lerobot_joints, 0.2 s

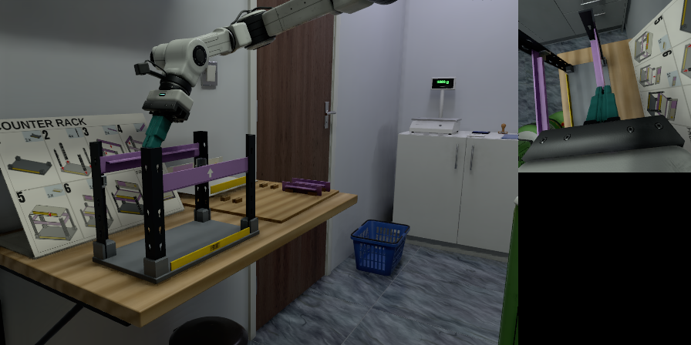R joints -1 78 -107 96 -104 43 0, 582 461 213, -10 52 -85, 98 19 0, 2. Torso joints 589. Base. Camera -191 927 318, 69 -70 -18, -71 -70 0
{"j1.pos": -0.8, "j2.pos": 77.8, "j3.pos": -107.4, "j4.pos": 96.1, "j5.pos": -104.5, "j6.pos": 42.5, "j7.pos": 0.1, "grip.pos": 3, "t1.pos": 589.1, "forward.pos": 0.0, "left.pos": 0.0, "turn_left.pos": 0.0}

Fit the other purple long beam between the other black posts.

{"j1.pos": -0.9, "j2.pos": 77.3, "j3.pos": -107.7, "j4.pos": 95.6, "j5.pos": -104.8, "j6.pos": 42.1, "j7.pos": -0.2, "grip.pos": 0, "t1.pos": 589.2, "forward.pos": -0.1, "left.pos": -0.1, "turn_left.pos": 0.0}
